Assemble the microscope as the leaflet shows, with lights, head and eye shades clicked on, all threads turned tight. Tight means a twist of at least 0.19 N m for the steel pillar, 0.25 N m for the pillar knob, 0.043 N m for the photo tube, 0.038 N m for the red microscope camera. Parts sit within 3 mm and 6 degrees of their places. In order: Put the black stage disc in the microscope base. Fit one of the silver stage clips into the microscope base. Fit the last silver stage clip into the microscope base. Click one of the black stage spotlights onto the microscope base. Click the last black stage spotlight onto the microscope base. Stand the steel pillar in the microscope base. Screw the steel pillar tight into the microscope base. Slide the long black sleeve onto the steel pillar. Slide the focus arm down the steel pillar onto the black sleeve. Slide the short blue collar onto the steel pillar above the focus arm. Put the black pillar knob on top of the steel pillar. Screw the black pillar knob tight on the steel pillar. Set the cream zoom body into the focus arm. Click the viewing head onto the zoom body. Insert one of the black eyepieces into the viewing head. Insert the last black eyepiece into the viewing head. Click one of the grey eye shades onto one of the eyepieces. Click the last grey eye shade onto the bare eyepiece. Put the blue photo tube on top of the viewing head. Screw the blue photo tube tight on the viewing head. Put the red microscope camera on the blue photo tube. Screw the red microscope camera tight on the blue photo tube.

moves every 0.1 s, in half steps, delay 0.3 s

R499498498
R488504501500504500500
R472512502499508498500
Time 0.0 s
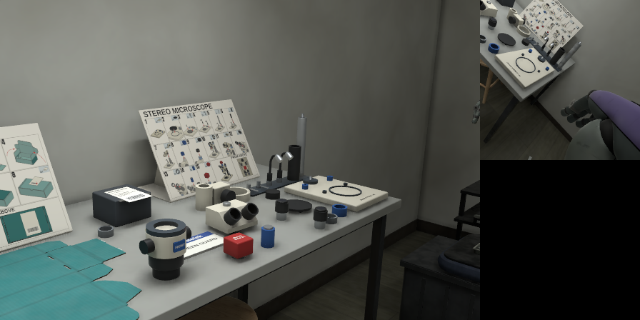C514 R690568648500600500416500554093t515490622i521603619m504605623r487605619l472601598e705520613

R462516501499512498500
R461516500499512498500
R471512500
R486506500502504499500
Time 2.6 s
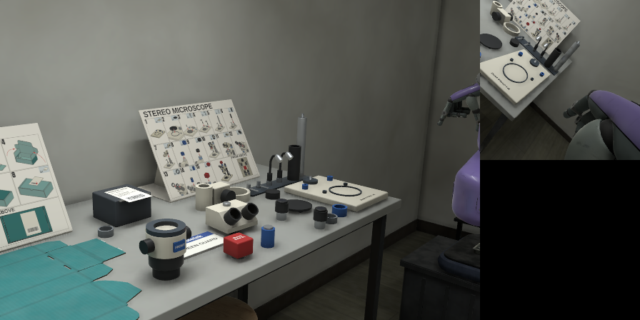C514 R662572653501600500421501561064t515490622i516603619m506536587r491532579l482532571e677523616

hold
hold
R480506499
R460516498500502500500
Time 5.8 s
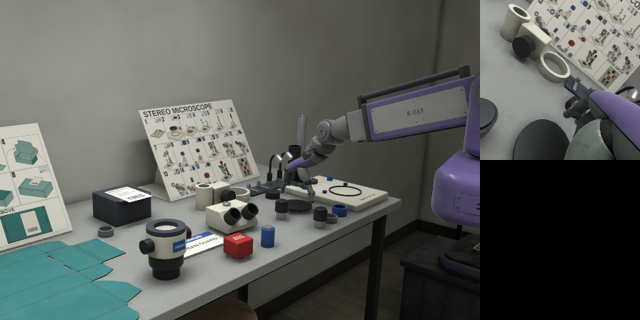C514 R541624630503600498432503573064t515490622i516603619m506536587r491532579l482532571e574564593

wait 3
R503512501
R506526501
R506534501
R503530501t500502500i500499500
R500520500t500505500i500496501
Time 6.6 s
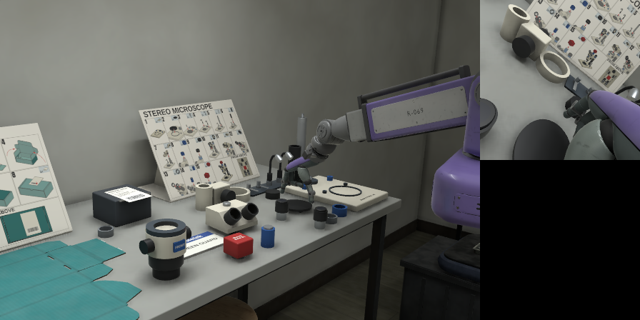C514 R541624630503600497432504573064t515490622i516603619m506536587r491532579l482532571e574565593

R500508500t500505500
Rt500505500
Rt500503501i500499501m500500499l501500499
Rt500507501i500494502m500499497r500499497l501500498
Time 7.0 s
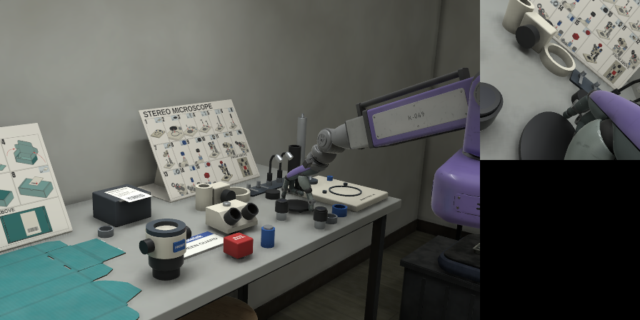C514 R541630630502600497432504573061t515492622i516602619m506536587r491532579l482532571e574570594

Rt500511502i500489503m500498496r500499496l502499496
Rt500512502i500489503m500498496r500499496
Rt500513501i500488503m501498496r500499496l502499496
Rm501498496r500499496l502499496
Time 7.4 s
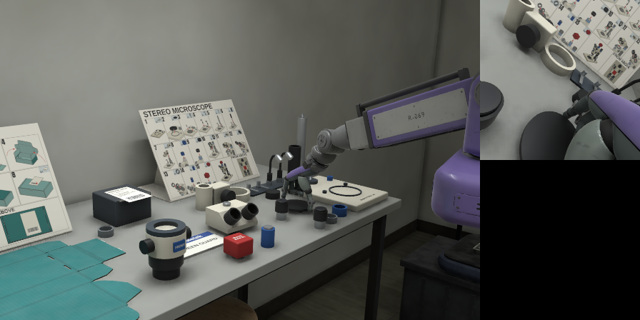C514 R541630630502600498432503573059t515495622i516601619m506536586r491531578l482532570e574570594

Rm500499496r500499496l501499496
Rt500514501m500499496r500499496l501500496
Rm500499496r500499496
Rm500499496r500499496l501500498
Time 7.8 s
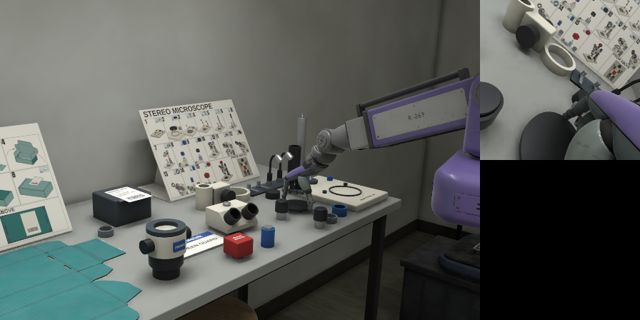C514 R541630630502600498432503573056t515495622i516600620m507533581r491530574l483530564e574570594

R507494503500502500500m500499496r500499496l500500498
R513482508501506497500
R530472519501514497500m500500497r500500496l500501499
R552468534501522494500
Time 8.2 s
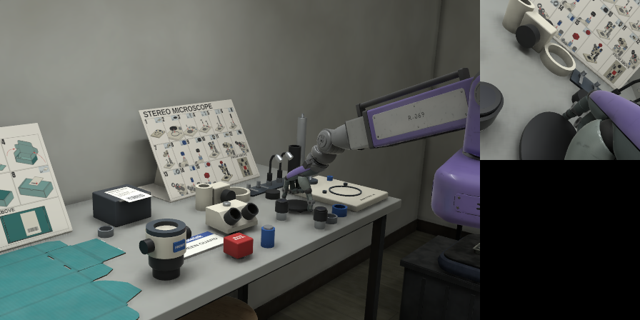C514 R541630630502600498432503573055t515495622i516600620m507532576r492529569l484530560e574570594

R575468550503528493500m500501498r500500497l501501499
R594468564503532491500
R602468571502530492500i500490502m500501498r500500497
R603472573502526492500
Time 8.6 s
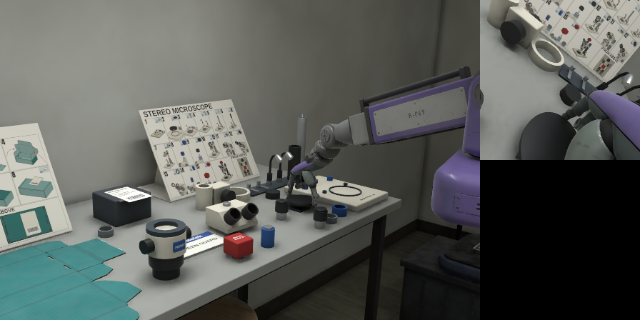C514 R547626634504600498439504579055t515495622i516599620m507532572r492528566l483530558e577566595

R597476567502524492500
R585480558502522492500
R569488548500520493500
R554492536501518494500
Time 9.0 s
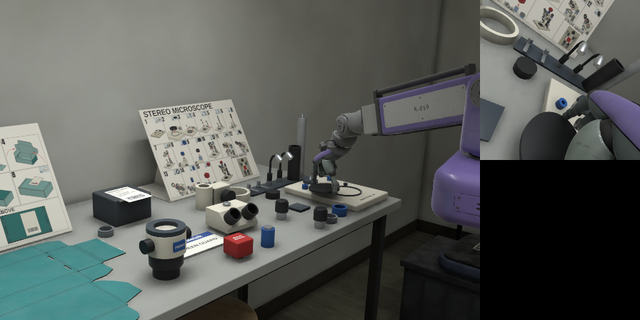C514 R566620647508600497456506590056t515496622i516600620m507533570r492528565l483531556e587561603

R536502524502512496500
R517512510501506497500
R505518504
hold
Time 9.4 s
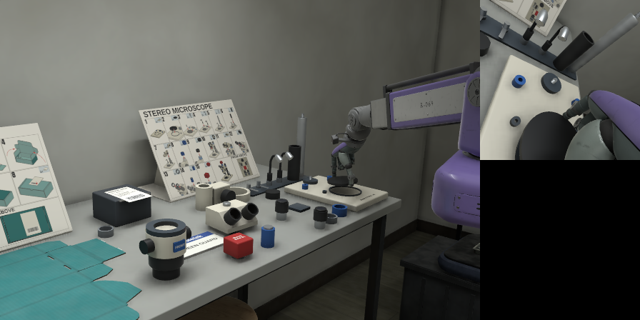C514 R581618657512599496469508595055t515496622i516600620m507533570r492528565l483531556e595559611

hold
hold
R501502497503500501500
R499506496506498501500
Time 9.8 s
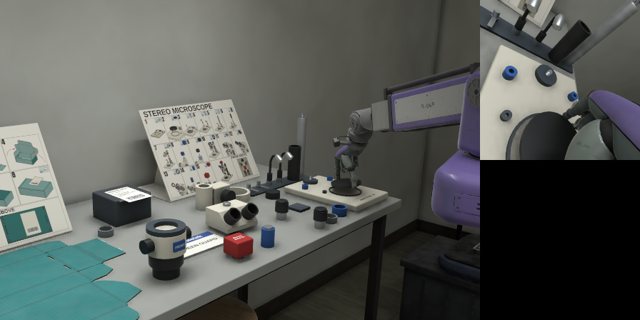C514 R583620659513599495472508596055t515496622i516600620m507533570r492528565l483531556e596561612

R499510496507498500500
R499510496507500500500
R501510497507500500500
R501510497
